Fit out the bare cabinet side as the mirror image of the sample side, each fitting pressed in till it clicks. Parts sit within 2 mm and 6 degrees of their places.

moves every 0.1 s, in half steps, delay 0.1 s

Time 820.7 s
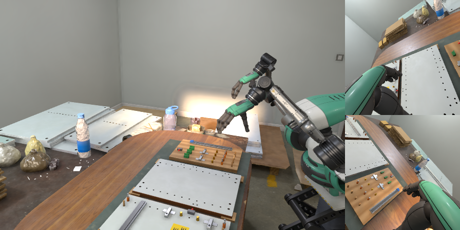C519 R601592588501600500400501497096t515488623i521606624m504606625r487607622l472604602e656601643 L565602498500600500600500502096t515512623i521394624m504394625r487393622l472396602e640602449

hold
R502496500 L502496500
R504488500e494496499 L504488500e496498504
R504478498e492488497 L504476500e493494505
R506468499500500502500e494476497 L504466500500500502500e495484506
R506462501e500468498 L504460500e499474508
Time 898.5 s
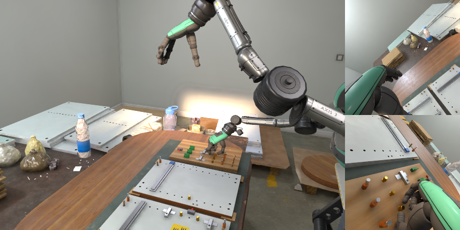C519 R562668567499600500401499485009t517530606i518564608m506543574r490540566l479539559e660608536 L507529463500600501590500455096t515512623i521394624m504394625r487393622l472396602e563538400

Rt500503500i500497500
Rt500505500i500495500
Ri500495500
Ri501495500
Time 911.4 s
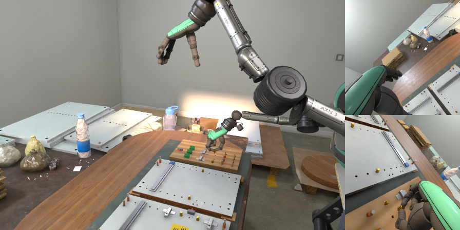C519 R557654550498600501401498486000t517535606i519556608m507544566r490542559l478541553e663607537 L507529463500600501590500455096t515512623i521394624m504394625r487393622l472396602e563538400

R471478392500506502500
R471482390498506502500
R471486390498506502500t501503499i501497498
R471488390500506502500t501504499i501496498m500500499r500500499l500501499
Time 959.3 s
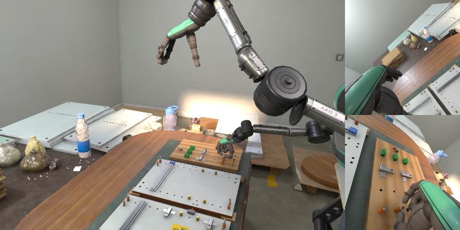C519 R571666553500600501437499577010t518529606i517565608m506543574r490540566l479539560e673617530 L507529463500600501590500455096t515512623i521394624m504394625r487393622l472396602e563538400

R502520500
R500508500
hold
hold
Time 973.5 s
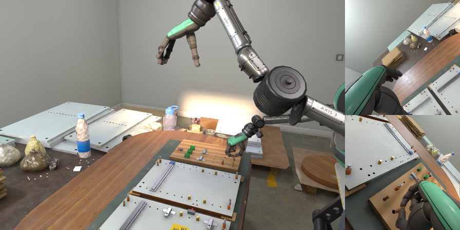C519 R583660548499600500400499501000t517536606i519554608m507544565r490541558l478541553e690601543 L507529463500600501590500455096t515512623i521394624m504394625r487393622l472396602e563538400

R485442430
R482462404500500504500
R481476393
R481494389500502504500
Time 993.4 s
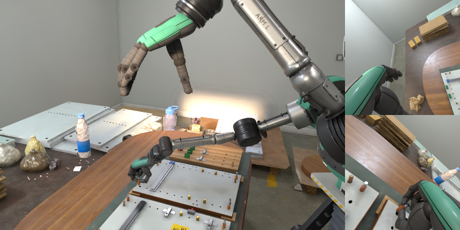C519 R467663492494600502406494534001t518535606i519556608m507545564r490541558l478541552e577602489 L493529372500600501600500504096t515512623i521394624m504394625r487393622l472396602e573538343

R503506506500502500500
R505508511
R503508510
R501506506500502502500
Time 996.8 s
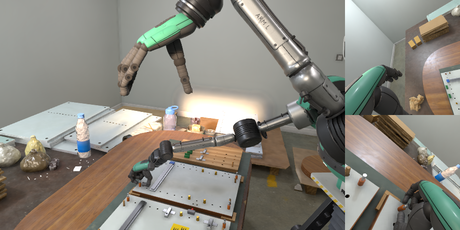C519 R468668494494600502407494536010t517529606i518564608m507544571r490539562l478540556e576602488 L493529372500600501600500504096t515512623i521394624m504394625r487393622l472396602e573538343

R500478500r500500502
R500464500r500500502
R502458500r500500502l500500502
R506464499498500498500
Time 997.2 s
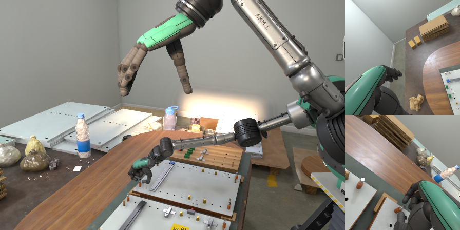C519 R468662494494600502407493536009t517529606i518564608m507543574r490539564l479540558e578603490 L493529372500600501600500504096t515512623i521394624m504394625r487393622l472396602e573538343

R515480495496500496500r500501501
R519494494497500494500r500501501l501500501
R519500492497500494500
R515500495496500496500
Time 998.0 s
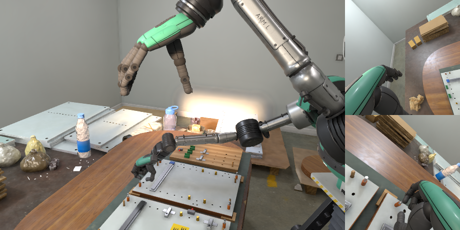C519 R472661492498600499407498536009t517529606i518564607m507543574r490540566l479540559e580605493 L493529372500600501600500504096t515512623i521394624m504394625r487393622l472396602e573538343

R504522502i500501501
R506528503500500498500
R506534503i499502502
R508538505i499503503
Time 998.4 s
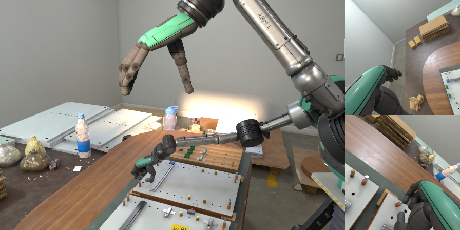C519 R472662492496600499407497536009t517529606i518563604m507543574r490540566l479540559e580605493 L494529372499600501600501504096t515512623i521394624m504394625r487393622l472396602e573538343

R508540505i499503505
R508540505i498504507
Ri498505508
R510538503i498506509
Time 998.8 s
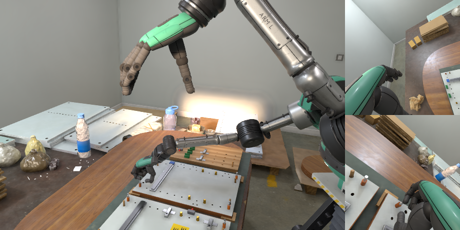C519 R471663493495600499407496536008t517529606i519562603m507543574r490540566l479540559e580605492 L494529372499600501600501504096t515512623i521394624m504394625r487393622l472396602e573538343

Ri498507510
Ri497508510
Ri497509510
R510540503
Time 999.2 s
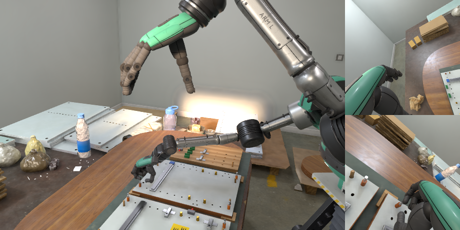C519 R472662492495600499407495536008t517529606i518562605m507543574r490540566l479540559e580605493 L495529372499600501600501504096t515512623i521394624m504394625r487393622l472396602e573538343

R506528503e496496500
R504514504i497510509
R500506504
R498498502i498509507
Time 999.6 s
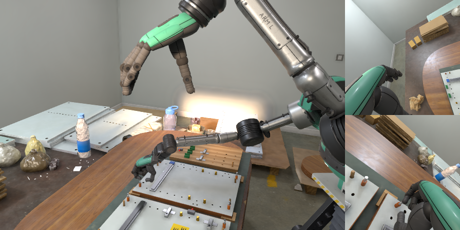C519 R472661492496600499407497536009t517529606i518563608m507543574r490540566l479540559e580605494 L494529372499600501600501504096t515512623i521394624m504394625r487393622l472396602e573538343

R498496502
R500496502t500501501
R506490505500504498500t500501500i499503500
R514476505500506500500t500501500i501494495
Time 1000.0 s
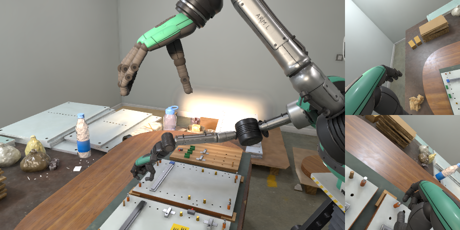C519 R472660493498600499407499536012t517530607i516571614m507543574r490540566l479540559e580604494 L493530372500600501600500504096t515512623i521394624m504394625r487393622l472396602e573538343

R535472516500510500500i502493494
R558474526500514498500
R579478536500518498500i501497498
R592482542498520500500
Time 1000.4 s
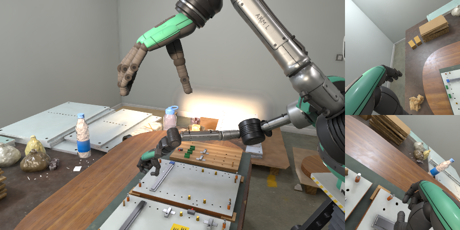C519 R482655497499600500411499545008t517530606i518564608m507543574r490540566l479540559e588608504 L493529372500600501600500504096t515512623i521394624m504394625r487393622l472396602e573538343

R600486545498522500500
R604486545500524498500e581500571
R604486545500524498500
R604488545500522498500
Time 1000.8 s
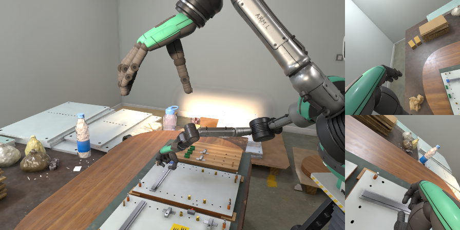C519 R502652506498600500419498558008t517530606i518563608m507543574r490540566l479540559e605609518 L493529372500600501600500504096t515512623i521394624m504394625r487393622l472396602e573538343

R604490545498522498500
R606492547498524498500
R606496547500524498500
R604500547500524498500e577440552
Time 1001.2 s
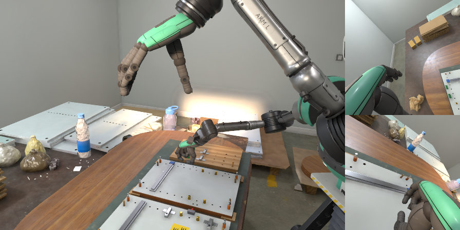C519 R523650514498600500429499570008t517530606i518563608m507543574r490540566l479540559e622603529 L493529372500600501600500503096t515512623i521394624m504394625r487393622l472396602e573538343

R602502545500522498500e571430548
R598504542500522498500e573440536
R598510540500522498500e583478513
R602512543500522498500e597508492
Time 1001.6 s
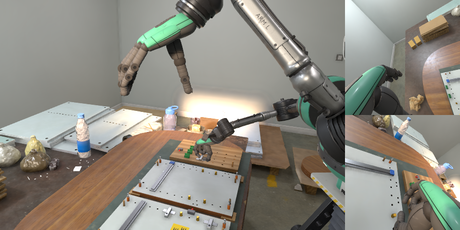C519 R543651522498600500440499580008t517530606i518563608m507543574r490540566l479540559e637592536 L493530372500600501600500504096t515512623i521394624m504394625r487393622l472396602e573538343

R606514547500524498500e607522477
R608514548500524498500e608518469
R608516548500524498500
R606518545500524496500e605528443
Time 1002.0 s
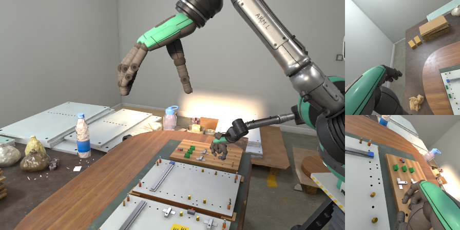C519 R563654531499600499452500588008t517530606i518563608m507543574r490540566l479540559e659596530 L493529372500600501600500504096t515512623i521394624m504394625r487393622l472396602e573538343

R592524540502520496500e590544427
R573530530502518498500e568542431
R548532517500512498500e539524456
R523528508500508498500
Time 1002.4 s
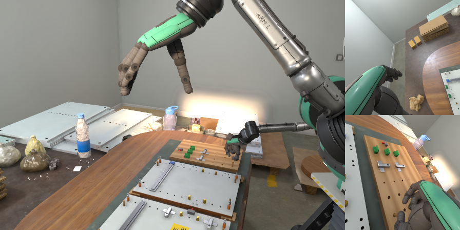C519 R577658537499600500463500593008t517530606i518563608m507543574r490540566l479540559e672602520 L494529372500600501600500504096t515512623i521394624m504394625r487393622l472396602e573538343

R508518503
R500508500500502500500
hold
hold
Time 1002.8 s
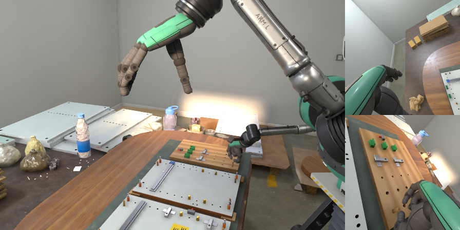C519 R579662538500600500465500594008t517530606i518563608m507543574r490540566l479540559e674604517 L493529372500600501600500504096t515512623i521394624m504394625r487393622l472396602e573538343

hold
R500506500
R500512500
R500518500
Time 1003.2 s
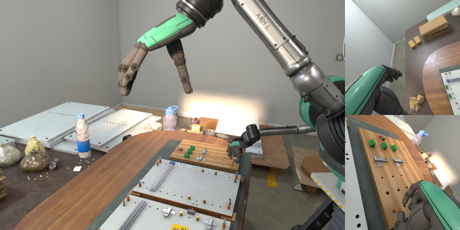C519 R579662538500600500465500594008t517530606i518563608m507543574r490540566l479540559e674604517 L493529372500600501600500504096t515512623i521394624m504394625r487393622l472396602e573538343

R502518500
R502516500
R500510500
hold
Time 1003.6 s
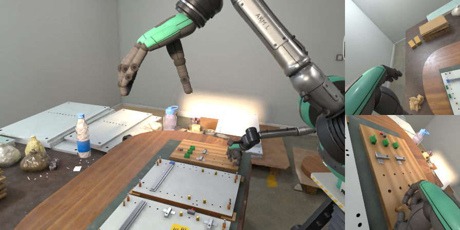C519 R579666538500600500466500594008t517530606i518563608m507543574r490540566l479540559e673605516 L493529372500600501600500504096t515512623i521394624m504394625r487393622l472396602e573538343

R500502498
hold
Rt500504500i500495500
hold
Ri500495500
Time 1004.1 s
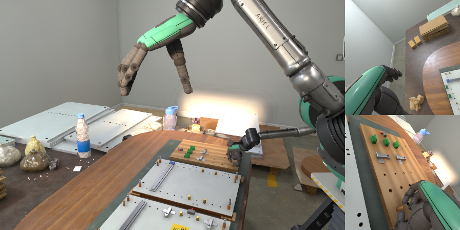C519 R579666538500600500466500594005t517532606i518561608m507543574r490540566l479540559e673605516 L493529372500600501600500504096t515512623i521394624m504394625r487393622l472396602e573538343

Rt500502500i501495500
Rt500502500i501495500
Rt500502500i501495500
Rt500498500i500499500
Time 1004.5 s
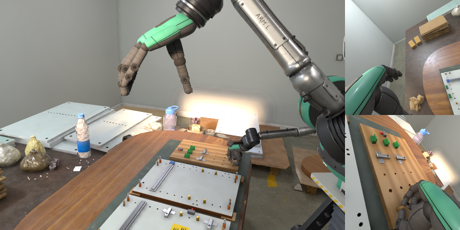C519 R579666538500600500466500594000t517535607i519555608m507543574r490540566l479540559e673605516 L493529372500600501600500504096t515512623i521394624m504394625r487393622l472396602e573538343

Rt500501499i500498498m500500499r500500499l500500499
Rt501503498i501497497m500500497r500500497l500500497
hold
Rt501504499i501497499m500500497r500500497
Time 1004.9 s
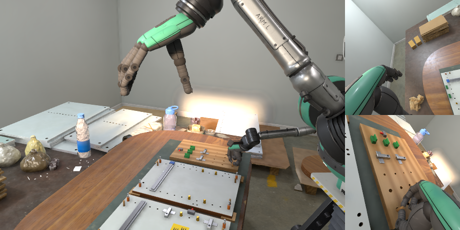C519 R579666538500600500466500594000t518535606i519554607m507543572r490540564l479540558e673605516 L493529372500600501600500504096t515512623i521394624m504394625r487393622l472396602e573538343

Rt500503499m500500497r500500497l500500498
Ri500496499m500500497l501501498
Rt500503498m500500497r500500497l501501498
Rm500500497l500501498
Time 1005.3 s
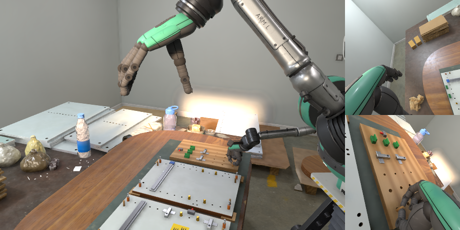C519 R579666538500600500466500594000t518536606i520554608m507543569r490540561l479540555e673605516 L493529372500600501600500504096t515512623i521394624m504394625r487393622l472396602e573538343

R500498500
R500488500m500501498r500501498l500501498
R500472500
R498450500e503488508
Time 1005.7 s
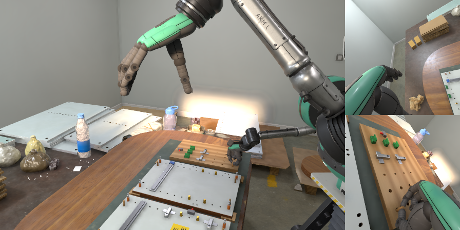C519 R579665538500600500466500594000t517535606i519554608m507544565r490541558l478541553e674605516 L493529372500600501600500504096t515512623i521394624m504394625r487393622l472396602e573538343

R490436497502498500500t501504499r500501499e498500502
R459436488502492500500e471520505
R424448476500486502500e437526522
R401466467500482502500e413514541
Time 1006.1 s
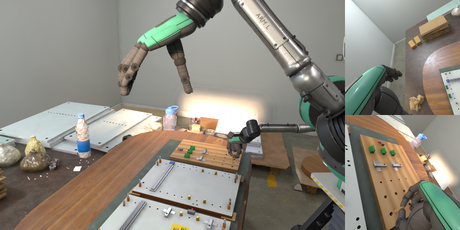C519 R574653536499600501462499593000t518536606i519554608m507544565r490542557l479542552e668607518 L494529372499600501600500504096t515512623i521394624m504394625r487393622l472396602e573538343

R393480465500482502500e403504546
R391484464502482502500
R393484465502482502500
R393484463502480502500
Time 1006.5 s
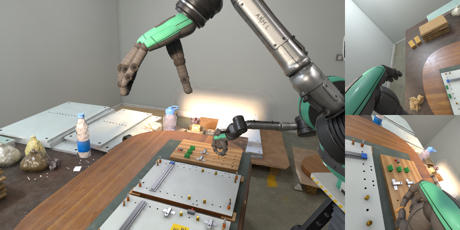C519 R553649529499600501451498587000t518536606i519554608m507544565r490542557l479542552e648607527 L493530372500600500600500504096t515512623i521394624m504394625r487393622l472396602e573538343

R393486463500480502500
R391490462500480502500
R392494460500480502500
R392498460500480504500
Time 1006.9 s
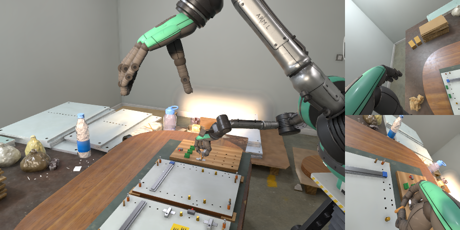C519 R535646523498600502442497581000t518536606i519554608m507544565r490542557l479542552e632608527 L493529372499600500600500504096t515512623i521394624m504394625r487393622l472396602e573538343

R392502460500480504500
R392508458500480504500
R392510458502480502500
R394512459502480502500
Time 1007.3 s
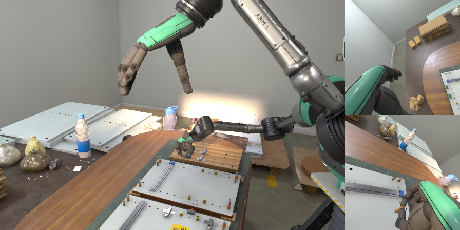C519 R511647516497600502430496572000t518536606i519554608m507544565r490542557l479542552e609612517 L493529372500600500600500504096t515512623i521394624m504394625r487393622l472396602e573538343

R394514459502482504500
R394516459500480504500
R394518459500480504500
R396522459502480504500
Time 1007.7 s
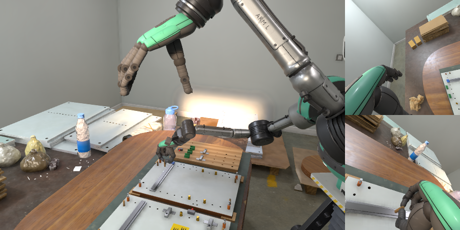C519 R489649509496600502422495562000t518536606i519554608m507544565r490542557l479542552e592610506 L493529372500600500600500504096t515512623i521394624m504394625r487393622l472396602e573538343

R404530460502482502500
R429544468502484502500
R458556479502488504500
R483554490
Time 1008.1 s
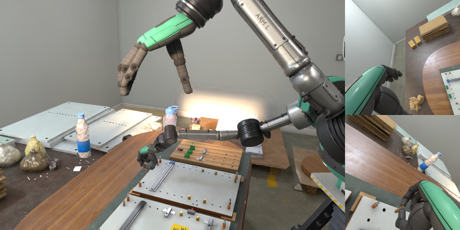C519 R473654503495600503416494554000t518536606i519554608m507544565r490542557l479542552e581605495 L493530372500600501600500504096t515512623i521394624m504394625r487393622l472396602e573538343

R495540493
R500522496
hold
hold
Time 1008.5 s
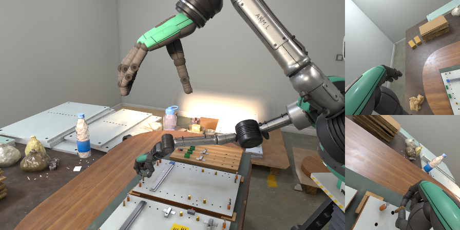C519 R471662502493600503415493552000t518536606i519554608m507544565r490542557l479542552e579605491 L493529372500600501600500504096t515512623i521394624m504394625r487393622l472396602e573538343

hold
hold
R502502498498498502500
R502504498498498504500
R502506498
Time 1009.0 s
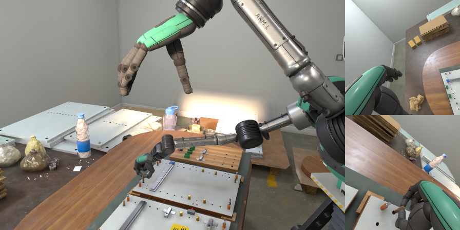C519 R471663502493600503415493552000t518536606i519554608m507544565r490542557l479542552e580605491 L493529372500600501600500504096t515512623i521394624m504394625r487393622l472396602e573538343

R500504498500500502500
R500506500
R500508500
hold
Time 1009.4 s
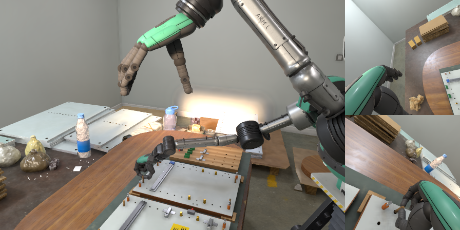C519 R471664502491600502415491551000t518536606i519554608m507544565r490542557l479542552e580606492 L493529372500600501600500504096t515512623i521394624m504394625r487393622l472396602e573538343

Rt500503499i500496497
hold
hold
hold
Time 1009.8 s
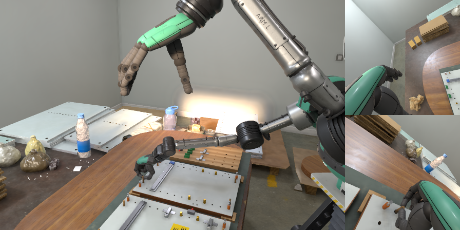C519 R471665502491600502415491551000t517536606i519554608m507544565r490542557l479542552e580606491 L493529372500600501600500504096t515512623i521394624m504394625r487393622l472396602e573538343

Rt500502499i500497498
Rt500501500i500499500
Rt500499500i500501500
Rt500499500
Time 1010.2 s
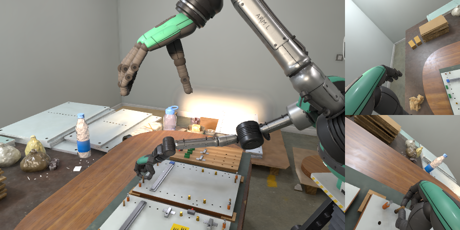C519 R471665502491600502415491551000t517535606i519555608m507544565r490542557l479542552e580606491 L493529372500600501600500504096t515512623i521394624m504394625r487393622l472396602e573538343

Rt500498500i500502500
Rt500497500i499502500
Rt500494501i499507500m500500501r500500501l500499501
Rt500496500i499507500m500500502r500498503l500498504
